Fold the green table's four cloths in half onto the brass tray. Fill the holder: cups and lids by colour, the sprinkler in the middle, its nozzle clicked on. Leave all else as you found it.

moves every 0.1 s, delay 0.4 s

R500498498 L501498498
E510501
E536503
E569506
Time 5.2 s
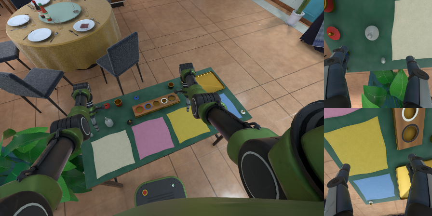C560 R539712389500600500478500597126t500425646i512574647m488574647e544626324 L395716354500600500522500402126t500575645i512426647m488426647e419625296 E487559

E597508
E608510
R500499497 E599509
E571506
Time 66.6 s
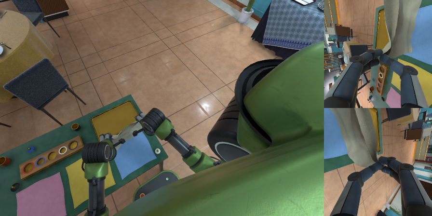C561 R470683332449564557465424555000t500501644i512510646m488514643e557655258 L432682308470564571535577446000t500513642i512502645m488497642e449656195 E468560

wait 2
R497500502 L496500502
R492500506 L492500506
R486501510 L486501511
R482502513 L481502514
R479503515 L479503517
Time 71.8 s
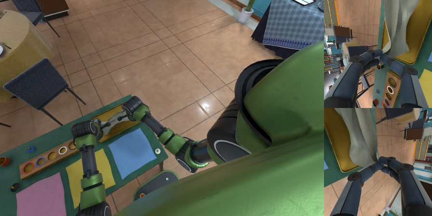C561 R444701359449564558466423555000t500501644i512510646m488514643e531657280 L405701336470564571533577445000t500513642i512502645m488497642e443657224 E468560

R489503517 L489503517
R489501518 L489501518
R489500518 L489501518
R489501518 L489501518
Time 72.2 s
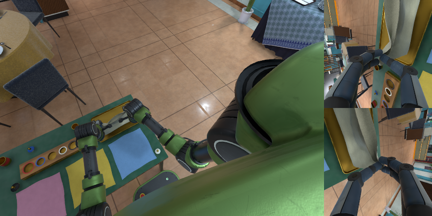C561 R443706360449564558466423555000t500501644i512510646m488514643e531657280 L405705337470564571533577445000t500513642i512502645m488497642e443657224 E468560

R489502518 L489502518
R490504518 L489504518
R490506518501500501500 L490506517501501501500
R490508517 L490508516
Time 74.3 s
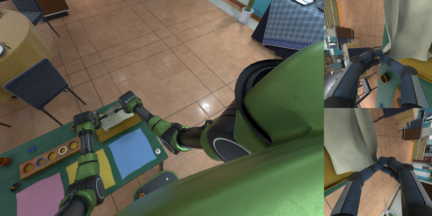C561 R431714380448561560468421552000t500501644i512510646m488514643e515650296 L393714356470561573532579447000t500513642i512502645m488497642e435650245 E468560

R500487501 L498487500
R498480502 L497480501
R497475504 L496475502
R496472505 L494472504501499500500
R495471507 L493471506
R494472509 L492472508
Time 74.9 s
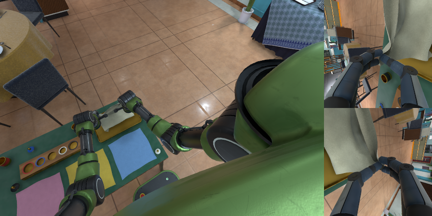C561 R431713380448561560468421552000t500501644i512510646m488514643e515650296 L392713357470561573532579447000t500513642i512502645m488497642e435650245 E468560

R493474511 L491474510
R492477514 L490476512
R490479517 L488480515
R488485519501500500500 L486484518501500501500
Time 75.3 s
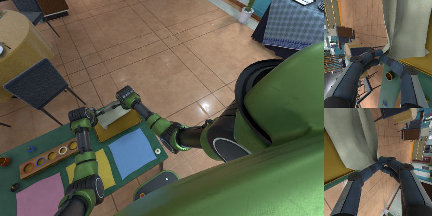C561 R430704382448561560468421552000t500501644i512510646m488514643e514650297 L390704358469561573532579448000t500513642i512502645m488497642e434650246 E468560

R486489521 L485490520
R486493523502500501500 L485493522502500501500
R486495523502500501500 L485495523
R486496523502500501500 L486496523502500501500
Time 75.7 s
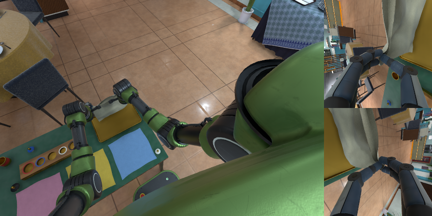C561 R427696387448561560468421552000t500501644i512510646m488514643e511647301 L387696362469561573532579448000t500513642i512502645m488497642e432648250 E468560

R487497522502500501500 L487498522502500501500
R490503518502500501500 L490503518502500502500
R494509511502500501500 L494509511
R500515501 L500515501
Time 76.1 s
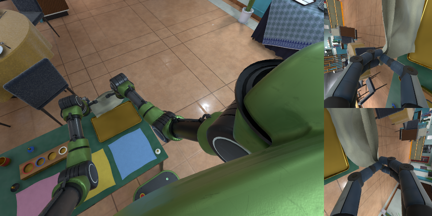C561 R422694394448560561468420551000t500501644i512510646m488514643e506643307 L382693370469559574531580449000t500513642i512502645m488497642e428643257 E468560

R505517492500500500500 L506517492500500500500
R511514483 L511513483
R514509478499500500500 L514509478499500499500
R515505475498500499500 L515505475498500499500
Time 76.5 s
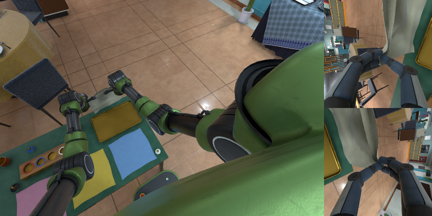C561 R418694401447558562469419549000t500501644i512510646m488514643e501638312 L378694376468557575530582451000t500513642i512502645m488497642e425638263 E468560

R516503474 L515503474498500499500
R515503475498500499500 L515503474498500499500
R515503475498500499500 L515503475498500498500
R515503475497500498500 L515503475497500498500
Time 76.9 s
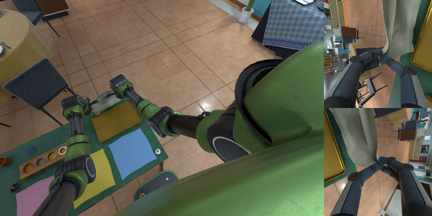C561 R420700397447558562469419550000t500501644i512510646m488514643e504641309 L380700372468558575530581450000t500513642i512502645m488497642e427641260 E468560

R516503474497500498500 L515503475497500498500
R515505475496500498500 L516505475496500498500
R515508476496500498500 L515508476496500498500
R514512478496500497500 L514512478496500498500
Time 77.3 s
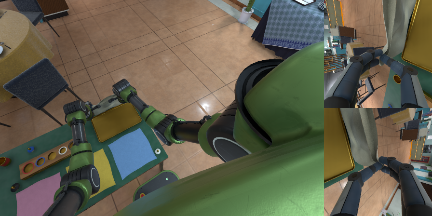C561 R425701389448560561468420552000t500501644i512510646m488514643e509646303 L385701364469560574532580448000t500513642i512502645m488497642e431646252 E468560

R513515480496500497500 L512515480496500497500
R511517483 L511517483
R508516486497500498500 L509517486497500498500
R506513490 L506513490
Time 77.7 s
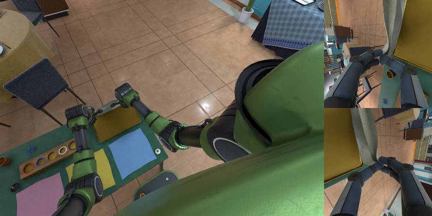C561 R430703381450564558466424555000t500501644i512510646m488514643e514650297 L390703356470564571534577445000t500513642i512502645m488497642e434650246 E468560

R504509493498500499500 L504509493498500499500
hold
hold
hold
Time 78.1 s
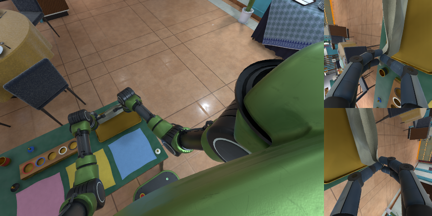C561 R434708375452568556464427558000t500501644i512510646m488514643e517651294 L394709350472567568536573442000t500513642i512502645m488497642e436652242 E468560

hold
hold
hold
hold
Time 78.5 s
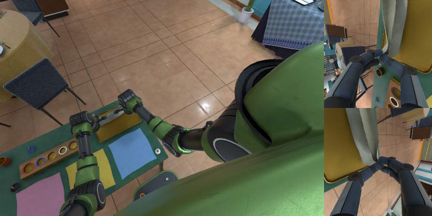C561 R435711374452569554463428559000t500501644i512510646m488514643e517652294 L395711349473569567536572441000t500513642i512502645m488497642e436652241 E468560

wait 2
R502502497 L502502497
R504505494499500500500 L504505494499500500500
R506509490 L506510490499500499500
R508512487498500499500 L508512487498500499500
R509514485498500499500 L509514486498500498500
R509515485498500499500 L509514485497500498500
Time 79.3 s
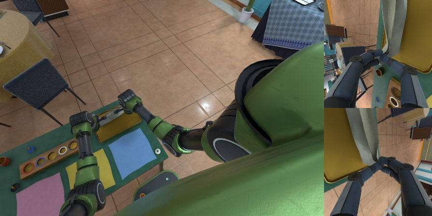C561 R435711373452569554463428559000t500501644i512510646m488514643e517652294 L395711349473569567536572441000t500513642i512502645m488497642e436652241 E468560

R509515486497500499500 L509515485
R509515486497500498500 L508515485497500499500
R509515486497500498500 L508515486497500499500
R509514486497500498500 L508514486497500498500
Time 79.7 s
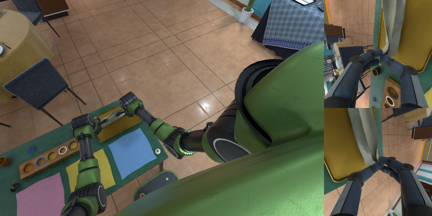C561 R437715370453571553463430561000t500501644i512510646m488514643e519653292 L397715345474570566537570440000t500513642i512502645m488497642e437653239 E468560

R509513486 L508514486497500498500
R508512487498500499500 L508512487
R506510490498500499500 L506509490498500499500
R504506493 L505506493
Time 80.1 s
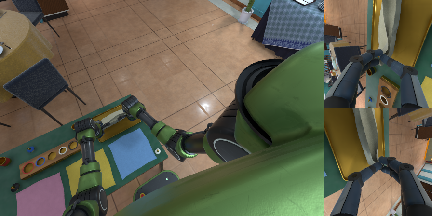C561 R440720365454573551461432563000t500501644i512510646m488514643e521654290 L400720341475573564538568437000t500513642i512502645m488497642e438654236 E468560

R503503496499500499500 L503503496499500499500
hold
R501500499
hold
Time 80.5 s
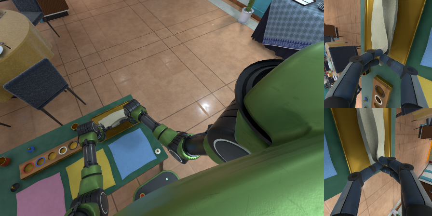C561 R442725361455575549460435565000t500501644i512510646m488514643e523654288 L402725337476575561540565435000t500513642i512502645m488497642e439655234 E468560

hold
R499499502 L498499502
R497500506501500501500 L496500505501500501500
R494501511 L493501510
